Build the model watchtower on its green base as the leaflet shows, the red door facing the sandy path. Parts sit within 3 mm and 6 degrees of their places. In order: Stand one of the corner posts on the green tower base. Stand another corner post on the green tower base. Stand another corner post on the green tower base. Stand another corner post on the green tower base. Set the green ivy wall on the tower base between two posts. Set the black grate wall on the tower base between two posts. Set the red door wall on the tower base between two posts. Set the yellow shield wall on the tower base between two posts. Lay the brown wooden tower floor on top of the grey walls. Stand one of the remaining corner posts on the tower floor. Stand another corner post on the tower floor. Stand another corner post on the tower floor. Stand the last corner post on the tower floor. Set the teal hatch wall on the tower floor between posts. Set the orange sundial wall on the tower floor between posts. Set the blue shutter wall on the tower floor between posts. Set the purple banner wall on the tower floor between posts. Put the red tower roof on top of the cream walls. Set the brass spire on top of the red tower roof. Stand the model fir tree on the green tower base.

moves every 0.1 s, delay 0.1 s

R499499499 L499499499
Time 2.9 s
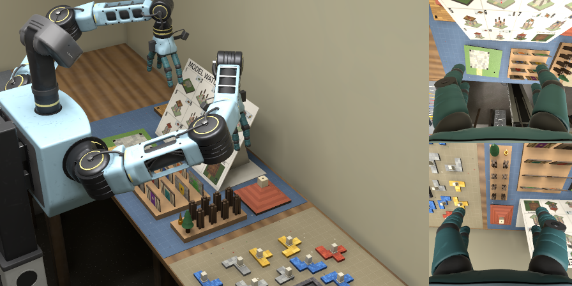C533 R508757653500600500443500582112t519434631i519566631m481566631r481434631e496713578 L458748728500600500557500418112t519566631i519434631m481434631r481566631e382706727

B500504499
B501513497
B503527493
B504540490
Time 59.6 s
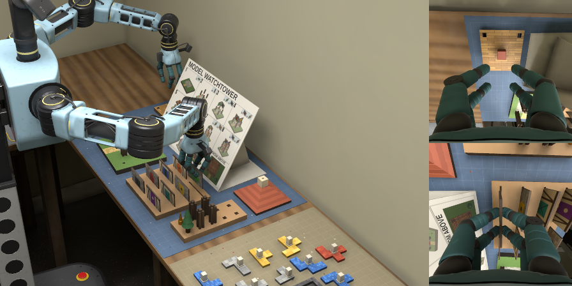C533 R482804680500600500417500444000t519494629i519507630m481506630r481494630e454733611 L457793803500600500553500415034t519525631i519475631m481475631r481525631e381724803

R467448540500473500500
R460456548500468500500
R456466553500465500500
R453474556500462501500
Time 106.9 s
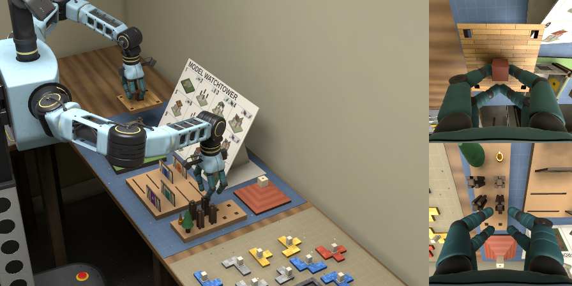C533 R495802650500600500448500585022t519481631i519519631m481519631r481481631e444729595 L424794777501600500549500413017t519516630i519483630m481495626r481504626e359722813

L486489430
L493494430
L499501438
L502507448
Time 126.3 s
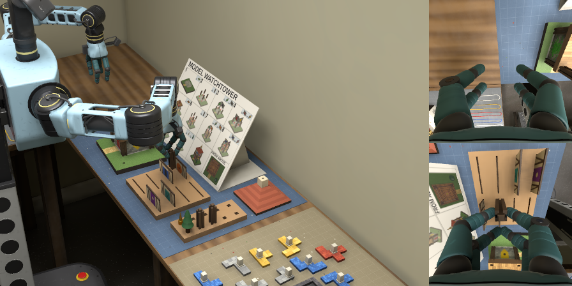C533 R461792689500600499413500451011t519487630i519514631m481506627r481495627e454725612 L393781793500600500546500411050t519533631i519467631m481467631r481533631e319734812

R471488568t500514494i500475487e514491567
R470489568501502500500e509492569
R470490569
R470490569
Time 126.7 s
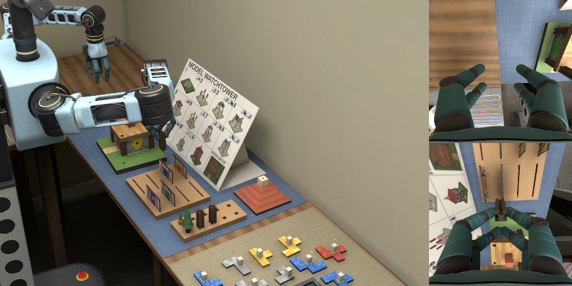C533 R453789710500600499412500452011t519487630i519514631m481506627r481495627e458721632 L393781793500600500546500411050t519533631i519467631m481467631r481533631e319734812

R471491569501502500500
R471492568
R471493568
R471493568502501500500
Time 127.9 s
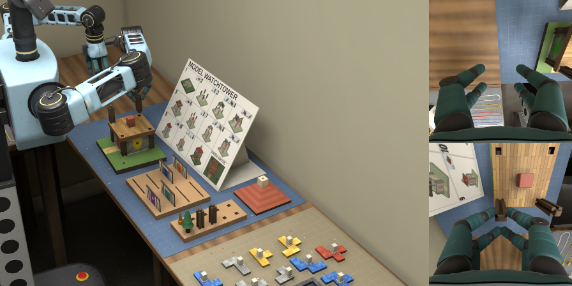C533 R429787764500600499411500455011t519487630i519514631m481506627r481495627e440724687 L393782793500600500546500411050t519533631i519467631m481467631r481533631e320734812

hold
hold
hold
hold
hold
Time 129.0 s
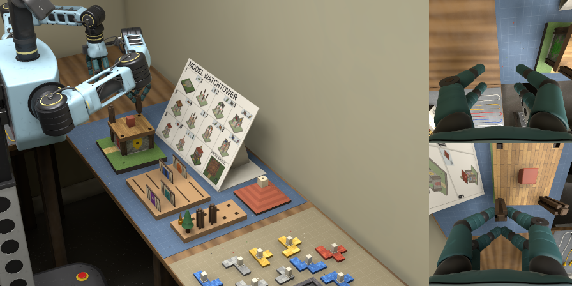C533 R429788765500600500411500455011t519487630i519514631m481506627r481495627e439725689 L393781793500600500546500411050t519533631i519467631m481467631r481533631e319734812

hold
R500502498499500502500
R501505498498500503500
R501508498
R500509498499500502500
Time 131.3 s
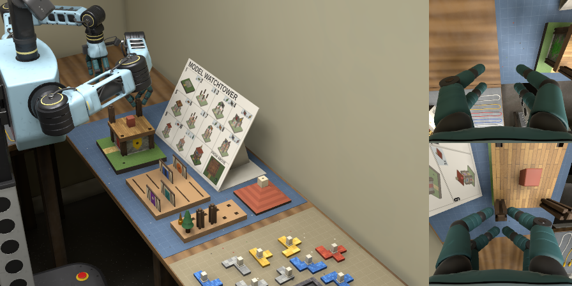C533 R430792764497600498411497455021t519481631i519518631m481511628r481491628e438728689 L393781793500600500546500411050t519533631i519467631m481467631r481533631e320734812

R499498499m500508502r500491502
R499488499i500501500m500505502r500494502
R499477498m500503501
R502471494m500502501r500498501
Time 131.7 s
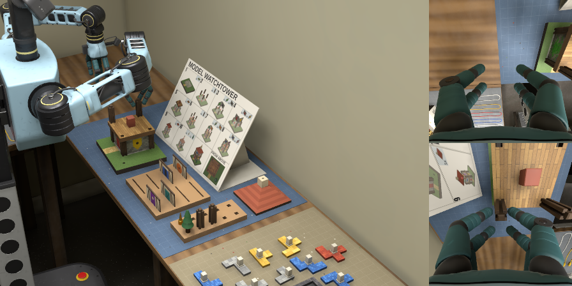C533 R430791765497600498411497455023t519480631i519520631m481518630r481482630e438728689 L393782793500600500546500411050t519533631i519467631m481467631r481533631e319734812

R505473488500501500500i500499500m500500501r500500501
R514479474500503500500t500503499i500494498m500495498r500506498
R522486459500506500500t500499500i500499500m500499500r500501500
R529492445500511500500t500503499i500494498m500494498r500506498
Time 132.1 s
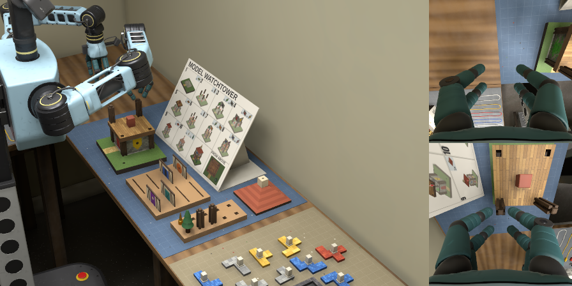C533 R431783762497600499411497455022t519481630i519519631m481519631r481481631e440724686 L393782793500600500546500411050t519533631i519467631m481467631r481533631e319734812

R533496437500515500500t500500501i500502501m500502501r500498501
R534499433500518500500t500500501
R535500432499521500500
R535502432499524500500
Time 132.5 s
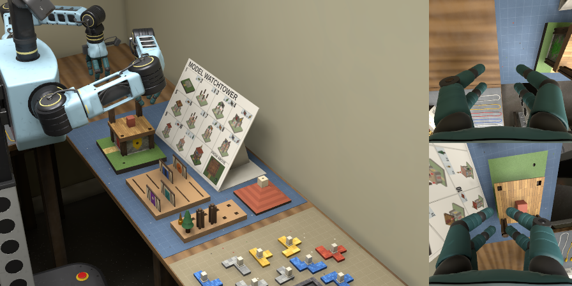C533 R441781746498600500406498467020t519481631i519517631m481518631r481483631e452720670 L393781793500600500546500411050t519533631i519467631m481467631r481533631e319734812

R535503432499526500500e515495435
R535504432499528500500e510496434
R535505432499529500500e505497435
R535505432499530500500
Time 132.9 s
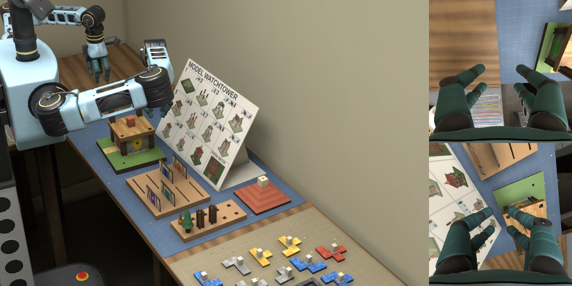C533 R452782726498600501400498492022t519481631i519519631m481519631r481482631e458719650 L393781793500600500546500411050t519533631i519467631m481467631r481533631e319734812

R535506432499530500500
R535507432499531500500
R535507432499531500500
R536508433499531499500
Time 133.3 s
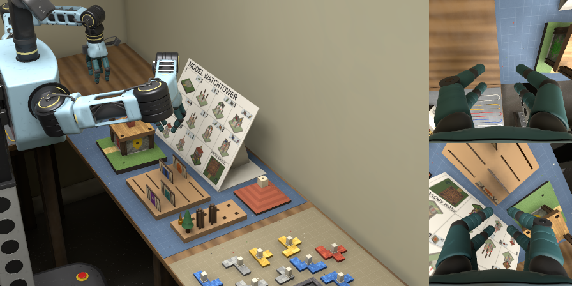C533 R463784706498600501403498523022t519481631i519519631m481519631r481481631e458719630 L393781793500600500546500411050t519533631i519467631m481467631r481533631e319734812

R536509433499531499500
R535510433499530499500
R535510433499529499500e480509455
R535511433499527500500e479508459
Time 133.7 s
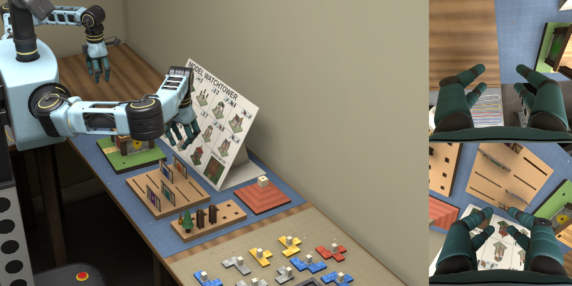C533 R474786687499600501415498552022t519481631i519519631m481519631r481481631e454722613 L393781793500600500546500411050t519533631i519467631m481467631r481533631e319734812

R535511433499526500500
R535512434499524500500
R534514434499522499500
R534516435499519499500
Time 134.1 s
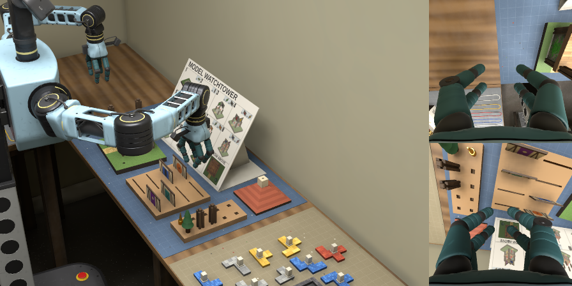C533 R485789667499600501432498574022t519481631i519519631m481519631r481481631e447725601 L393781792500600500546500411050t519533631i519467631m481467631r481533631e319734812

R533518436499515499500
R530520443499510500500
R525522452
R517522466
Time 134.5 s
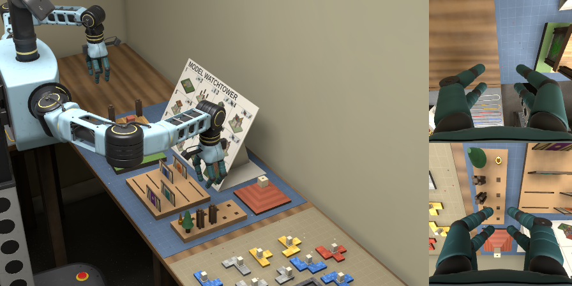C533 R496795648499600501446499584022t519481631i519519631m481519631r481481631e443729594 L393781792500600500546500411050t519533631i519467631m481467631r481533631e319734812

R510521479
R505515490499500499500
R501509496
R500504499
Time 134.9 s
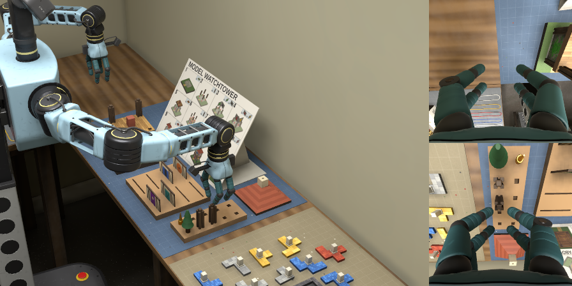C533 R501801640499600501448499585022t519481631i519519631m481519631r481481631e442731593 L393781792500600500546500411050t519533631i519467631m481467631r481533631e319734812

hold
hold
hold
hold
hold
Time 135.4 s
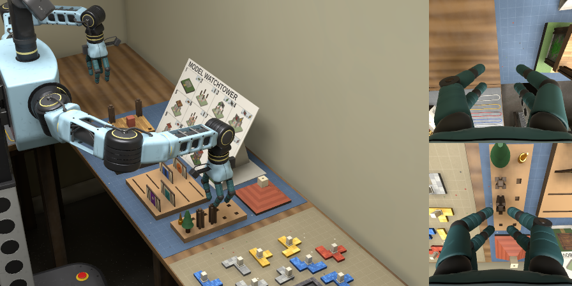C533 R501802640500600500448500585022t519481631i519519631m481519631r481481631e442731593 L393781792500600500546500411050t519533631i519467631m481467631r481533631e319734812

hold
R498499501
hold
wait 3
R500508500
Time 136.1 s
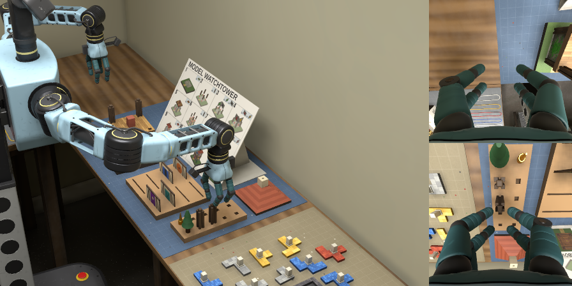C533 R501802640500600500448500585022t519481631i519519631m481519631r481481631e442731593 L393781792500600500546500411050t519533631i519467631m481467631r481533631e319734812

R500516500
R500523500
R500524500t500505500i500495500m500495500r500505500
R499519499e503501505
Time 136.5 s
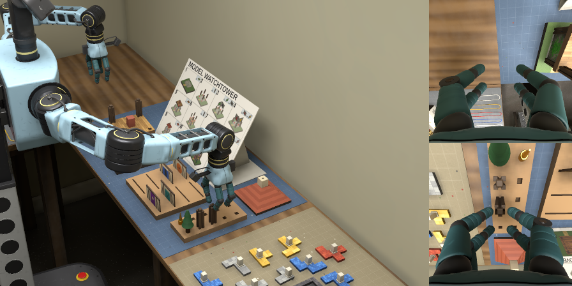C533 R501807640500600500448500585021t519481631i519519631m481519631r481482631e443732594 L393781792500600500546500411050t519533631i519467631m481467631r481533631e319734812

R499513499t500505500i500495500m500495500r500505500
Rt500504498i500493497m500494497r500507497
Rt500512494i500481491m500483492r500518491
Rt500518491i500472485m500475486r500525486
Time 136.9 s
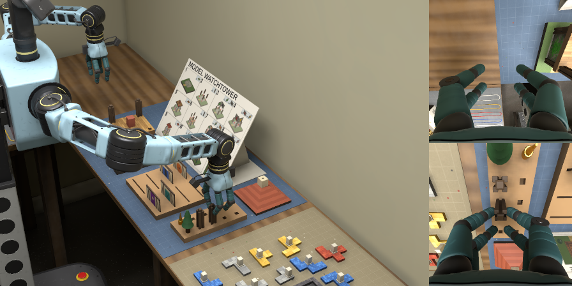C533 R501811640500600500448500585013t519485631i519515631m481512630r481489630e444732595 L393781792500600500546500411050t519533631i519467631m481467631r481533631e319734812

Rt500516493i500475487m500481490r500519490
Rt500517493i500474486m500483491
Rr500516491
R499498500
R498492501
R495485505t500516493i500475487m500485491r500515491
R485479515500498499500
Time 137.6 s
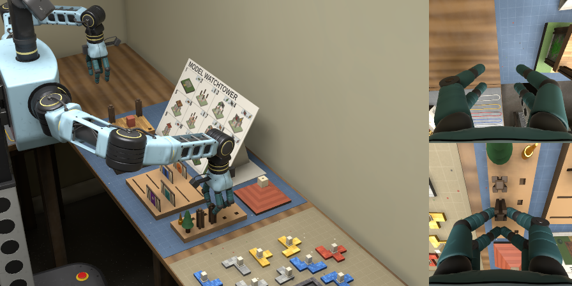C533 R501811640500600500448500585011t519487630i519514630m481506627r481495627e444732595 L393781792500600500546500411050t519533631i519467631m481467631r481533631e319734812

R475476528500494499500t500515493i500476488m500486492r500514492
R464476540500488500500t500515494m500486493r500514493
R457477548500483500500
R452479553500478501500t500514494
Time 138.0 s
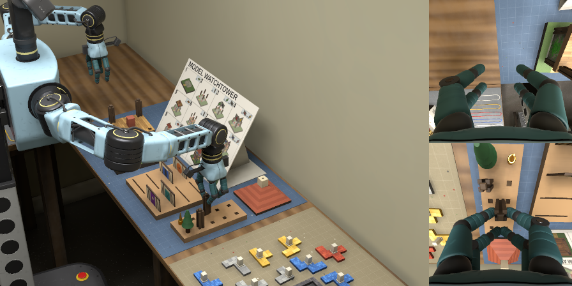C533 R495804646501600500444500583011t519487630i519514630m481506627r481495627e442731594 L393781792500600500546500411050t519533631i519467631m481467631r481533631e319734812

R450480555500474501500e511490514
R449482556500470501500i500478489m500487493r500512493
R449483556500468501500i500478490
R449484556500466501500t500513495i500479490m500488494r500512494
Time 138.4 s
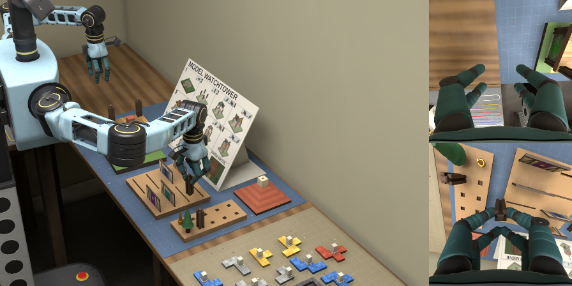C533 R481798663501600500426501567011t519487630i519514630m481506628r481495628e445728597 L393781792500600500546500411050t519533631i519467631m481467631r481533631e319734812

R449485556500464501500r500511494
R448485557501463501500e522487540
R448486557501463501500e522486546
R448486557501463501500e521486550
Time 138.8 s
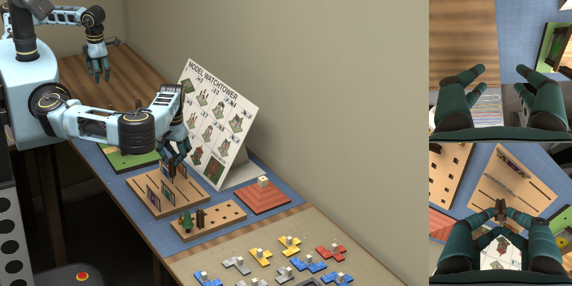C533 R466794679500600499407501536012t519486630i519514630m481506628r481495628e451725606 L393781792500600500546500411050t519533631i519467631m481467631r481533631e319734812

R448487557501463501500t500512495i500480491m500489495e519487555
R448488557501464501500e516488560
R448488557501466501500
R448489558501468501500
